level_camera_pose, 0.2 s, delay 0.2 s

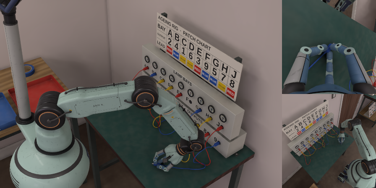R 79 1313 1110, -63 77 14, -18 -32 93, 12, tips 0 -14 145, 11 6 147, -12 10 146. Base. Camera 2090, 0 63 78, 100 0 0
R520828528437577514482468593012t500500500i500500500m500500500 B500500500

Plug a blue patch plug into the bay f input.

R519829528438577515482468593000t500503499i493497496m506494497
